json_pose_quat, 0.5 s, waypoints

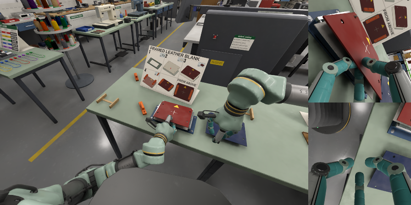R 406 -178 1001, 0 0 -100, 92 -40 0, 25, tips 0 -21 146, 18 10 147, -18 10 146. L 515 8 911, 92 -20 -34, 33 -6 94, 5, tips 0 13 146, 8 -5 146, -8 -6 146. Base. Camera 106 14 1431, 71 14 -69, 19 -98 0
{"right": {"position": [0.406, -0.178, 1.001], "rotation": [0.002, -0.837, -0.547, 0.000], "gripper": 0.025, "thumb": [0.000, -0.021, 0.146], "index": [0.018, 0.010, 0.147], "middle": [-0.018, 0.010, 0.146]}, "left": {"position": [0.515, 0.008, 0.911], "rotation": [0.450, 0.633, 0.519, 0.358], "gripper": 0.005, "thumb": [0.000, 0.013, 0.146], "index": [0.008, -0.005, 0.146], "middle": [-0.008, -0.006, 0.146]}, "base": [0.000, 0.000, 0.000]}

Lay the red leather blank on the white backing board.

{"right": {"index": [0.019, 0.010, 0.146]}, "left": {"position": [0.489, 0.013, 0.910], "rotation": [0.451, 0.632, 0.519, 0.357], "gripper": 0.025, "thumb": [0.000, 0.020, 0.147], "index": [0.021, -0.012, 0.147], "middle": [-0.021, -0.012, 0.147]}}
